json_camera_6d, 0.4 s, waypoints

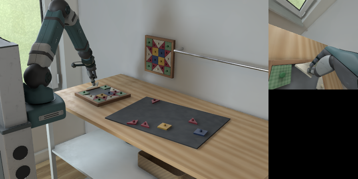R -246 -39 2015, 17 95 26, 6 -28 96, 0, tips 15 37 124, 16 55 126, 6 44 68. Base. Camera 710, 0 -94 -34
{"arm": {"position": [-0.246, -0.039, 2.015], "rotation": [-0.983, 0.149, 0.109, 0.064, -0.278, 0.958], "gripper": 0.000, "thumb": [0.015, 0.037, 0.124], "index": [0.016, 0.055, 0.126], "middle": [0.006, 0.044, 0.068]}, "base": [0.000, 0.000, 0.000]}

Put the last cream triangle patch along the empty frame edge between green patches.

{"arm": {"position": [-0.246, -0.024, 2.019], "rotation": [-0.982, 0.087, 0.166, 0.133, -0.305, 0.943], "gripper": 0.000, "thumb": [0.016, 0.041, 0.123], "index": [0.017, 0.052, 0.124], "middle": [0.006, 0.044, 0.070]}, "base": [0.000, 0.000, 0.000]}
